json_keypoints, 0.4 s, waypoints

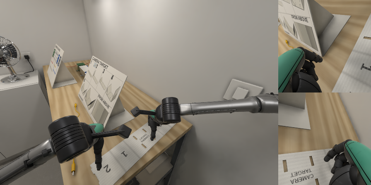R 490 -168 43, -2 7 -100, 98 -18 -3, 45, tips 15 5 125, 15 86 125, 6 44 74, -10 40 66, -22 39 60. L 420 42 76, 0 -2 -100, -100 5 0, 72, tips 15 12 123, 15 -106 124, 6 -44 75, -10 -40 66, -22 -39 59. Base. Camera 154 -21 454, 83 -21 -51, -23 -97 3
{"right": {"points": [491.3, -177.0, 162.6, 457.5, -162.6, 43.9, 521.5, -174.0, 42.1], "thumb": [15.1, 4.5, 124.6], "index": [15.3, 85.6, 125.2], "middle": [6.2, 43.5, 74.4], "ring": [-9.8, 40.0, 66.3], "little": [-21.6, 39.1, 59.6]}, "left": {"points": [420.1, 44.9, 196.0, 373.9, 44.1, 76.1, 465.7, 39.9, 75.9], "thumb": [15.1, 12.3, 123.0], "index": [15.3, -105.6, 123.8], "middle": [6.0, -43.6, 74.6], "ring": [-9.8, -39.9, 65.9], "little": [-21.6, -38.9, 59.5]}, "base": [0.0, 0.0, 0.000]}

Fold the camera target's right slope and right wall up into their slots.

{"right": {"points": [499.3, -200.9, 160.8, 464.4, -193.4, 42.3, 524.9, -187.3, 40.4], "thumb": [15.2, 9.0, 124.7], "index": [15.3, 83.5, 125.2], "middle": [6.2, 43.5, 75.2], "ring": [-9.8, 41.0, 66.1], "little": [-21.4, 39.2, 59.6]}, "left": {"points": [404.8, 12.8, 158.5, 358.8, 17.6, 38.6, 449.2, 2.8, 38.3], "thumb": [15.0, 12.0, 123.1], "index": [15.4, -105.7, 124.1], "middle": [5.7, -43.7, 74.5], "ring": [-9.8, -40.7, 66.2], "little": [-21.5, -38.9, 59.4]}}
